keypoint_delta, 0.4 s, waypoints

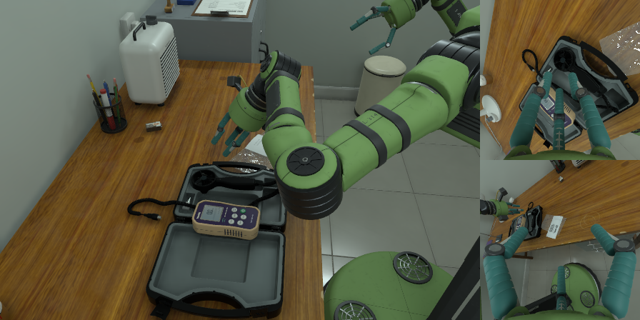R 329 418 1027, -84 51 -19, -18 8 98, 102. L -40 539 692, -51 85 10, 53 22 82, 32. Camera 688, 0 65 76, 100 1 0

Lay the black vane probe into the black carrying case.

R500500500 L507472498500501500500501501
